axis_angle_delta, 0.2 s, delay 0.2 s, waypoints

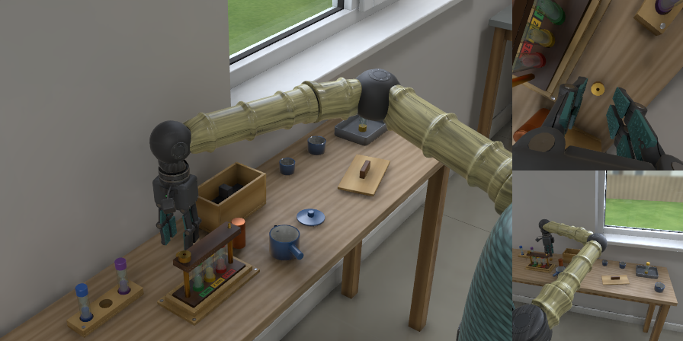R 818 9 70, -1 -1 -100, 99 16 -1, 42. Camera 11 980 1001, 45 -72 -52, -85 -53 -1

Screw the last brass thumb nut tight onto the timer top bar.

position: 0.0 0.0 0.0; rotation: 0.14 -0.14 0.98 0.4
